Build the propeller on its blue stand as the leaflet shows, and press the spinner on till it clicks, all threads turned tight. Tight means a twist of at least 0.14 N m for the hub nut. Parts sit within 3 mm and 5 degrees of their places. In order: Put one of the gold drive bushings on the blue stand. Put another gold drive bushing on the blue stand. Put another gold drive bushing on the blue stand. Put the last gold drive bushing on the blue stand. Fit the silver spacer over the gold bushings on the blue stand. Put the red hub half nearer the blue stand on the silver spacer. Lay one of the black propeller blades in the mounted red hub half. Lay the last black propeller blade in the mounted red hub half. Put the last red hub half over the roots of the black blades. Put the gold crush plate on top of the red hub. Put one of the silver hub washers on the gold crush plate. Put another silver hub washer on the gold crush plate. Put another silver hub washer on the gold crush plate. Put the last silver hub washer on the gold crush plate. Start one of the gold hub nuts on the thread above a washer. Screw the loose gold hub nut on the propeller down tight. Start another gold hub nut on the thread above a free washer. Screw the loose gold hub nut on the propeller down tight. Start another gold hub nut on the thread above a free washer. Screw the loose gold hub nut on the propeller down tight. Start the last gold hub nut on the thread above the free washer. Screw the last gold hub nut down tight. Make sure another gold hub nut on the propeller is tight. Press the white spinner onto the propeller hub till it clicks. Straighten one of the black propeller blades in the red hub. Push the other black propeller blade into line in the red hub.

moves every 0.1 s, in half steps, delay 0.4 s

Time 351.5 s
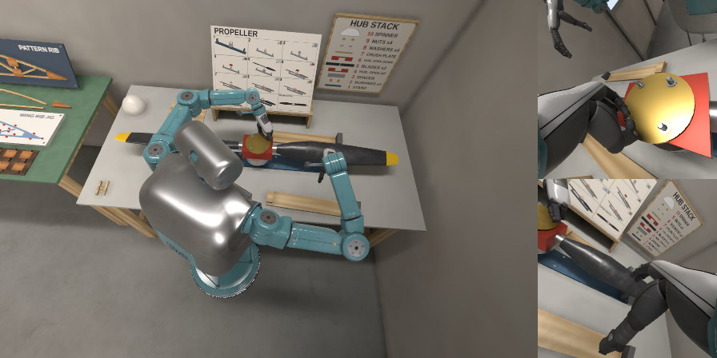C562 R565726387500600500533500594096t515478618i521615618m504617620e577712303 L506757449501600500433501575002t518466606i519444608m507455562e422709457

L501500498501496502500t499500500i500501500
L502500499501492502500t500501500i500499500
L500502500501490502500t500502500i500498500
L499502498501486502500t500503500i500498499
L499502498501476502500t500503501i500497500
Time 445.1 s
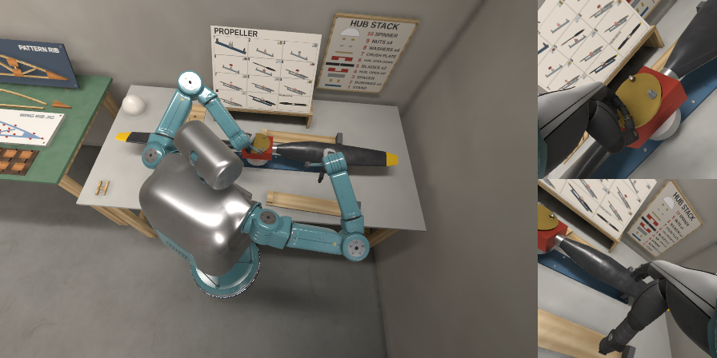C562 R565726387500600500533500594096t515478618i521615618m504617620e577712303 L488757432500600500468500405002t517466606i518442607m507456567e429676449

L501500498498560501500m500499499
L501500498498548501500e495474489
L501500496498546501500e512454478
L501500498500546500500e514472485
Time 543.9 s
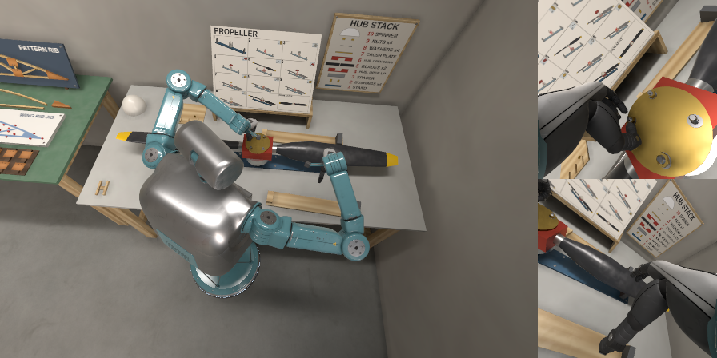C562 R565726387500600500533500594096t515478618i521615618m504617620e577712303 L489754450500600500468500405013t517473606i517433608m507456574e419680454

L429504555
L412518568500496500500e398520508
L404528575e392528501
L402534576500494500500e390538496
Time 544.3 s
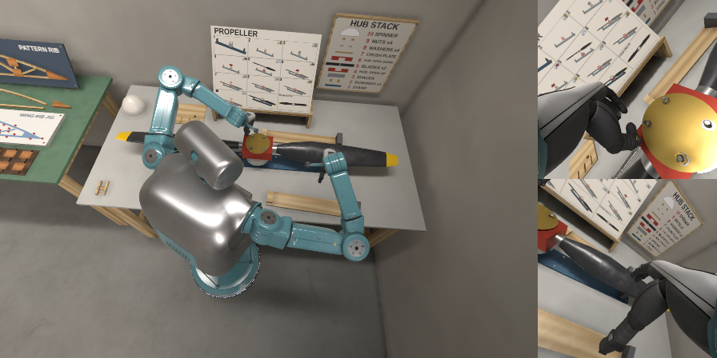C562 R566726387500600500533500594096t515478618i521615618m504617620e577712303 L485745453500600500469500405013t517473606i517433608m507456574e413675453

L401538574501494502500e393550491
L404538575501494502500e397566485
L404540575500494500500e405564476
L404544575500494500500e417558473
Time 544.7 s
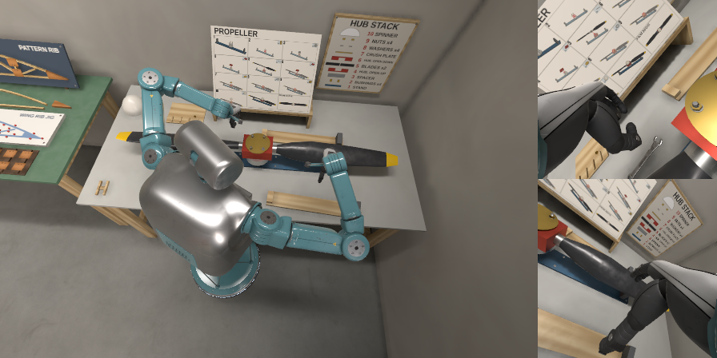C562 R565726387500600500533500594096t515478618i521615618m504617620e577712303 L466749468500600500471500404013t517473606i517433608m507456574e392679454

L403544573502494501500
L405546573502494499500
L407548572500494500500
L407550572500494500500
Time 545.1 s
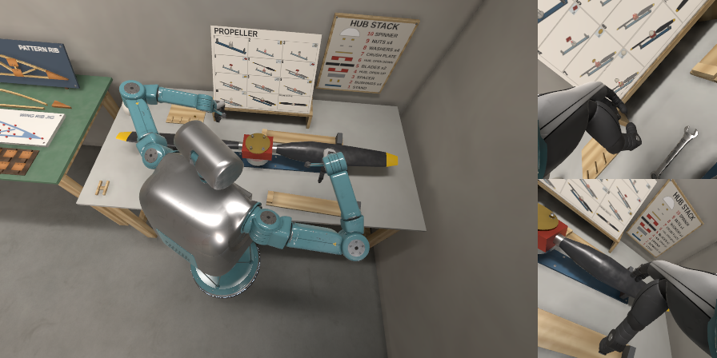C562 R565726387500600500533500594096t515478618i521615618m504617620e577712303 L448757482500600499475499403013t517473606i517433608m507456574e370692451

L407554572502494499500
L410558569502494499500
L419560562
L430560552501496502500
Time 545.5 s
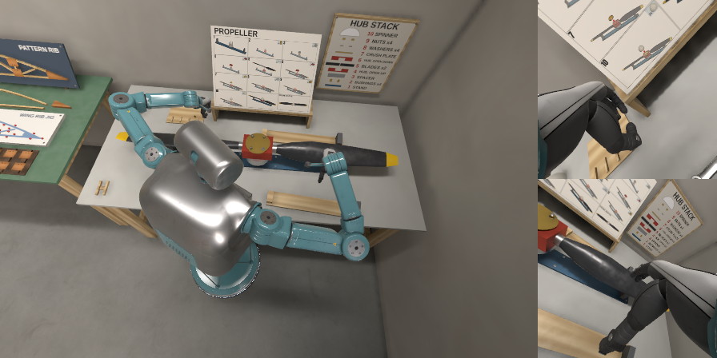C562 R565726387500600500533500594096t515478618i521615618m504617620e577712303 L425768500500600499479499402013t517473606i517433608m507456574e357701444

L454554535
L476542518
L492524507
L497508503
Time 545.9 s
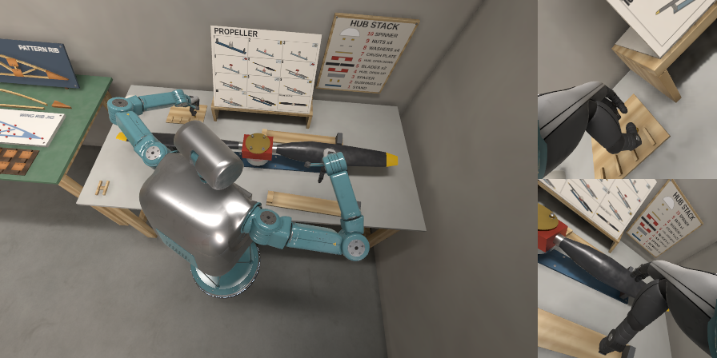C562 R565726387500600500533500594096t515478618i521615618m504617620e577712303 L406781514500600500483500402013t517473606i517433608m507456574e353705441

hold
hold
L502514501499508498500
L502528501501514498500
